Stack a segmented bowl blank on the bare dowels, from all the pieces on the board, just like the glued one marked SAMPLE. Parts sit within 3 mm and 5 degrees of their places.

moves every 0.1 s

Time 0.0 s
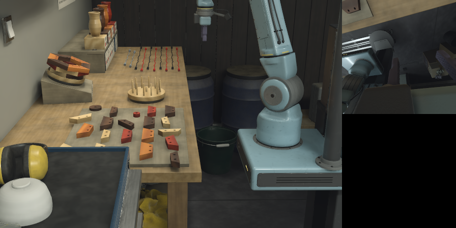C520 R537588702500600501499499600072e573516632

R500500500500500500486
R496500498
R488500496
R475500492
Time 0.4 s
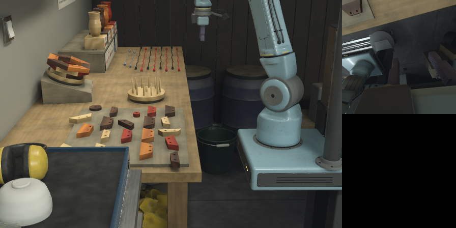C520 R534588701500600501499499600058e572516631

R462500487
R453500484
R450500482
R449501482
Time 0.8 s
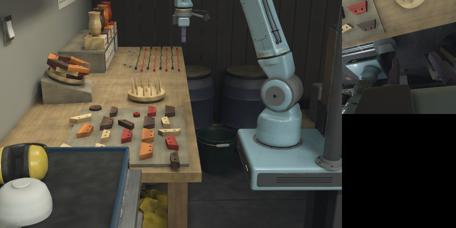C520 R513588694500600500499500600058e564518631

R449501482
R449500483
R448500482
R448500482
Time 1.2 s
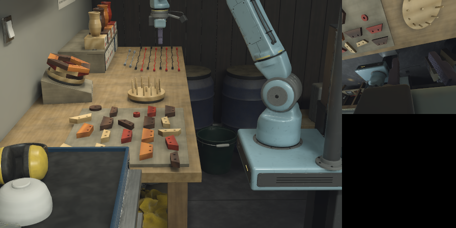C520 R490588686500600501499499600058e552523632

R449501482500499500500
R449503482
R448505483
R449508483
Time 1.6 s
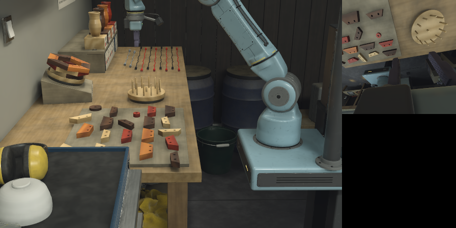C520 R467589678500600501498499600058e538532633

R450512483
R451517483
R453523484
R458529486
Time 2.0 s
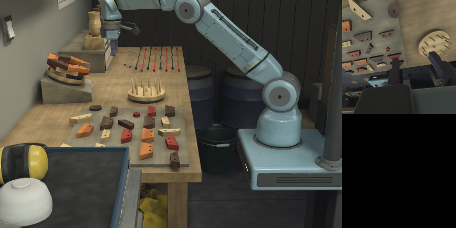C520 R447597670500600501498499600058e522547634

R461535487
R466540489
R472544491
R478549493
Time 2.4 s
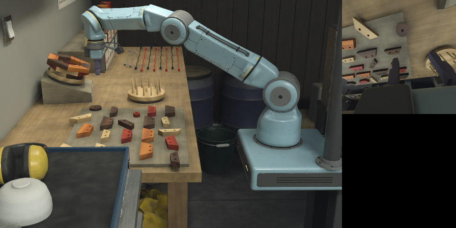C520 R433616666500600501498499600058e509564634

R484551495
R490547496
R495541498
R498530500
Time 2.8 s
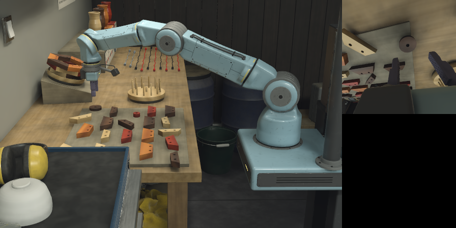C520 R429635664500600500498500600058e504574634

R499520500
R500509500
R500503500
R500500500
hold
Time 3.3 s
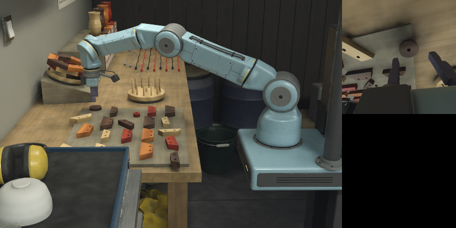C520 R429639664500600501498499600058e504575634

hold
R500502500
R500506500
R499510500
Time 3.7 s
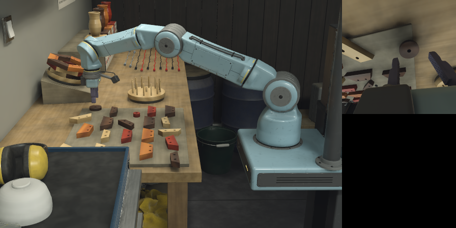C520 R429640664500600501498499600058e504575634

R499513499
R500514500
R500513500
R500511501
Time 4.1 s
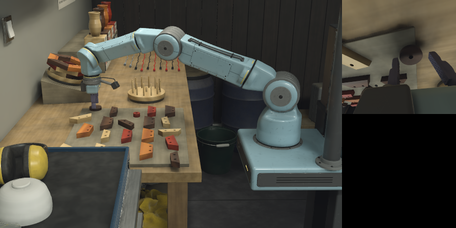C520 R428647664500600500498500600058e503578634

R500508501500500500460
R500505501500500500460
R500503501500500500460
R500502501500500500460
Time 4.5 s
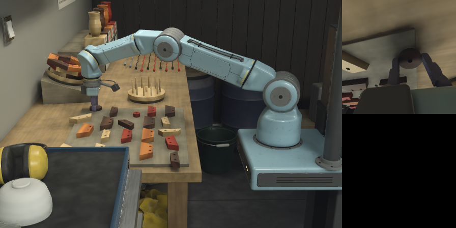C520 R428648664500600500498500600044e502579635

R500502500500500500490
R500502500500500500490
R500502500499500500490
hold
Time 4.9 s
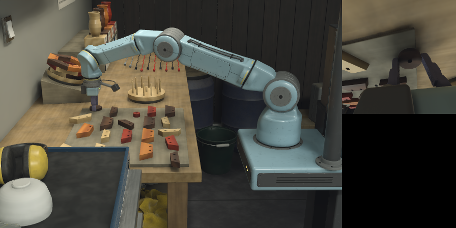C520 R428648664500600500498500600043e502579635

hold
R500494500
R500484500
R502471502
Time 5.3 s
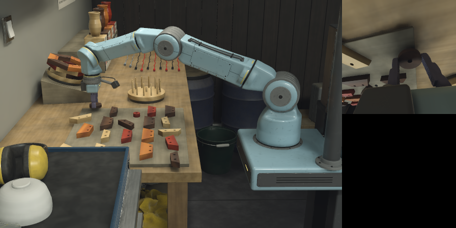C520 R429644664500600500498500600043e503578635

R505462505
R513461512
R522466520
R530474527500500499500
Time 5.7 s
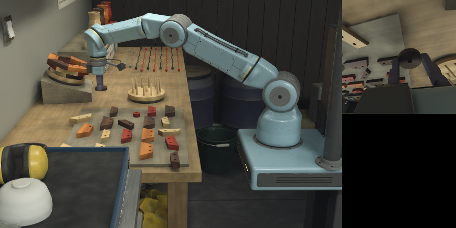C520 R436628671500600500498500600043e508567637

R535481532
R539489536
R540494537
R539498537
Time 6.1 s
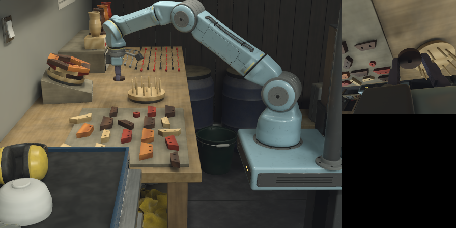C520 R452624687500600500498500600043e518555643

R540500537e518486514
R540501537e517488514
R538502535
R534505532500500499500
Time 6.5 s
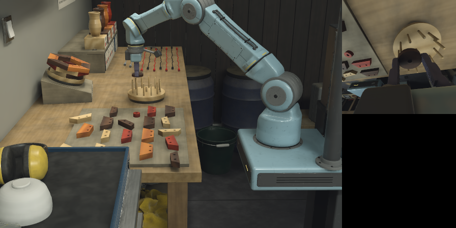C520 R470625703500600500498500600043e526550650

R527506525
R517507516
R509506509
R503505503
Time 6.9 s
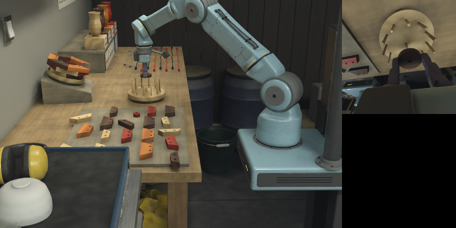C520 R476627709501600500498500600043e530549654

hold
hold
hold
R500501500
R500503500
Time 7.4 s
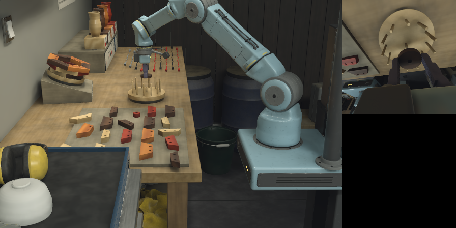C520 R476628709501600500498500600043e530550654

R500505499500500501500
R500506499501500501500
R500506499
R499506500
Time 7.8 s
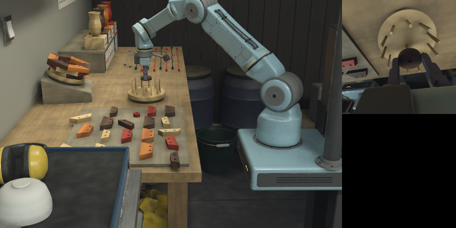C520 R476631709500600501498499600043e529550654

R500505500
R500505500
R500506500
R500506500
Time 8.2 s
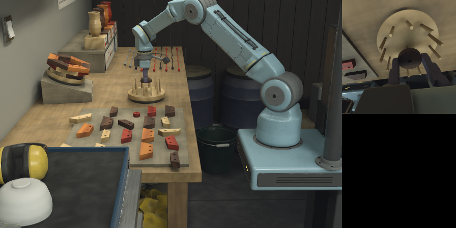C520 R476633709500600501498499600043e529551655

R500505500
R500505500
R500506500
R500506500
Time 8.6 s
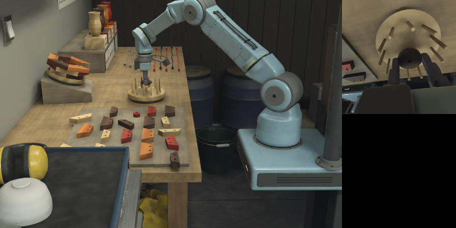C520 R476635709500600501498499600043e528551655

R500506500
R500506500
R500505500
R500505501
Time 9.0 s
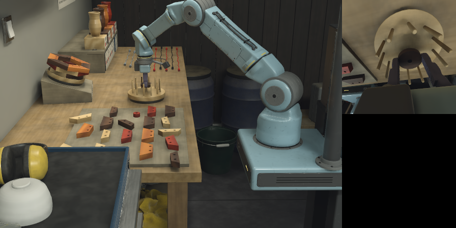C520 R476638709500600501498499600043e528552656

R500506500
R500506500
R500505500
R500505500
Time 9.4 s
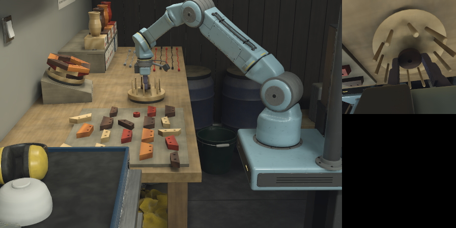C520 R476640709500600501498499600043e527553656

R500506500
R500506500
R500506500
R500506500
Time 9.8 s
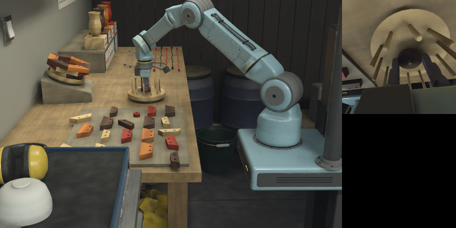C520 R476643709500600501498499600043e527554657

R500505500
hold
hold
R499500500500500500511
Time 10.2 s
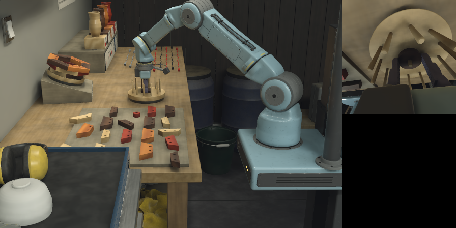C520 R476644709500600501498499600044e526555657

hold
hold
hold
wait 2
R500493499
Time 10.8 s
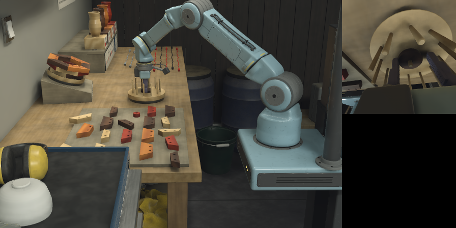C520 R476644709500600501498499600055e526555657

R500484498
R500473498
R500467499500500500482
R500469495
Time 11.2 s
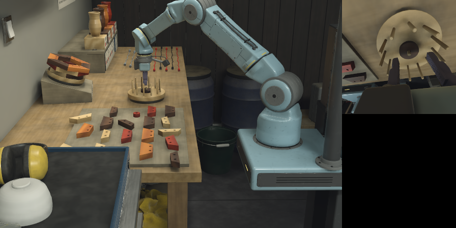C520 R476633709500600501498499600054e529550655

R499477487
R497485472
R496489457
R496493449
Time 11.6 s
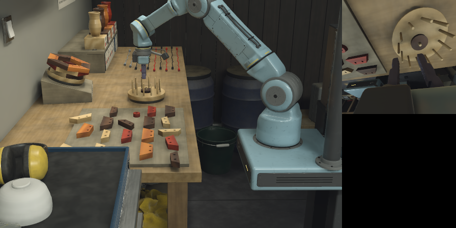C520 R475626697500600501498499600037e531543646

R496496448
R495499448
R495501446
R495503448
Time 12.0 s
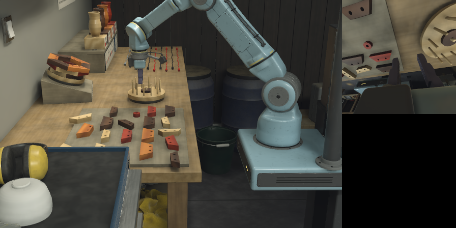C520 R473625674500600501498499600037e533536633

R495506448
R495512451499499500500
R496518455
R497523467
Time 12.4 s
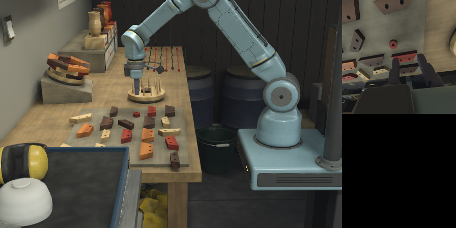C520 R471630652500600500498500600037e533533623

R498526478
R499521490
R500513497
R500506499
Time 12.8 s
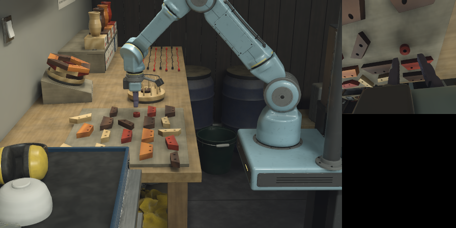C520 R470638646500600500497500600037e529536622

hold
R500500500
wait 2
R500503501
R500508501
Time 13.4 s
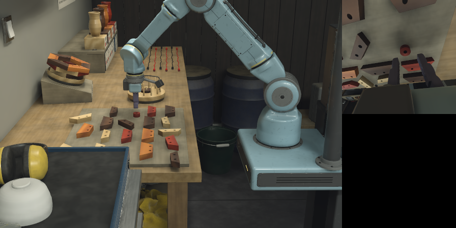C520 R470640646500600500498500600037e529537622

R500512500
R500513500
R500513500
R500512501
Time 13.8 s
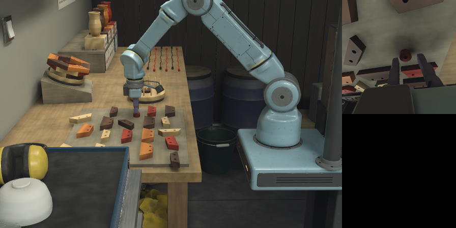C520 R470644647500600500497500600037e526539623

R500510501
R500507501500500500464
R500504501
R500502501
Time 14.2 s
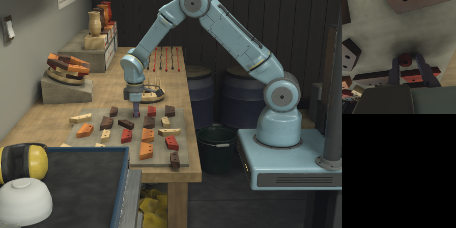C520 R470648647500600500497500600029e524541623

R499501500
hold
hold
hold
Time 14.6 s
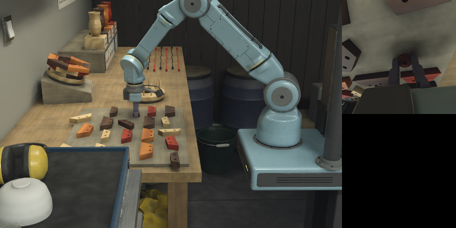C520 R470649647500600500498500600023e524541623

hold
hold
R500493500
R500484501
R501470504
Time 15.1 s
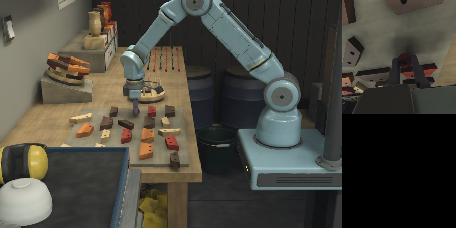C520 R470645647500600500497500600023e526539623

R501461509
R502462521
R503469533
R504477544
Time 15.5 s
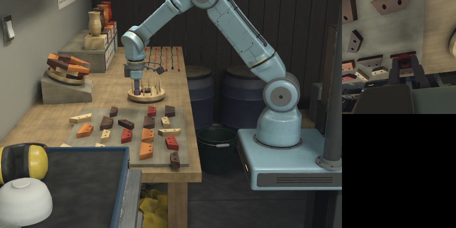C520 R471628658500600500497500600023e533534625

R505484549
R505492551e498508521
R505497552e496511523
R504500553
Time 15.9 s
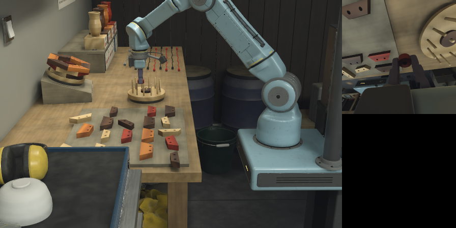C520 R473625681500600500497500600023e532537635

R505501553
R505502553
R505503550501501501500
R504505544
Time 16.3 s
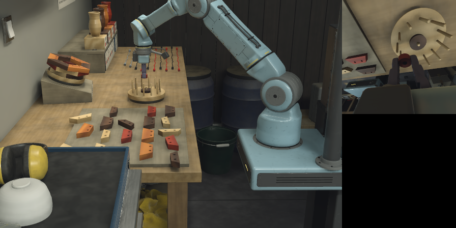C520 R475626703500600500498500600023e531544649

R503506534
R502507522
R502507512
R501504504
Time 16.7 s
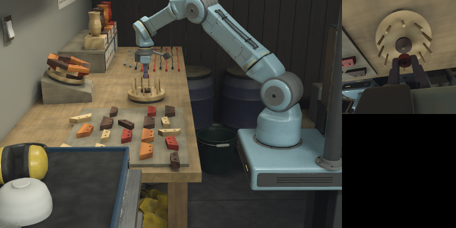C520 R476629712500600501498499600023e530550656

hold
R500500500
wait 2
R500502500
R500505500
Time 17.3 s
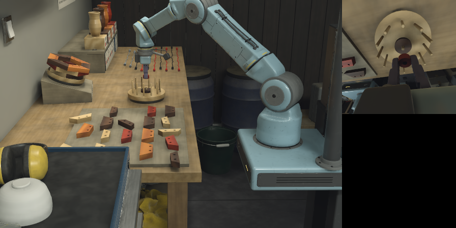C520 R476629712500600501498499600023e530550656

R500506500
R500506500
R500505500
R499506500
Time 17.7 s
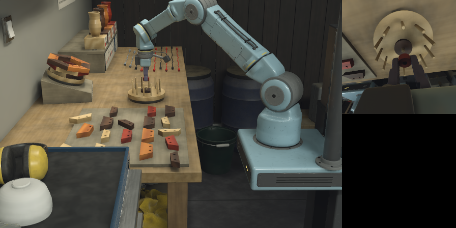C520 R476632712500600501498499600023e529551656

R499506500
R500506500
R500505500
R500505500
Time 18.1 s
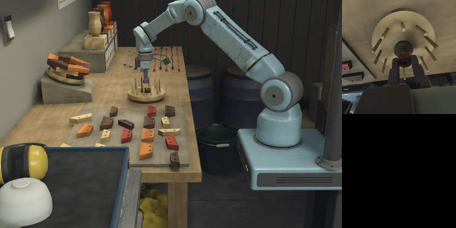C520 R476635712500600501498499600023e529552657

R500506500
R500505500
R500505500
R500506500
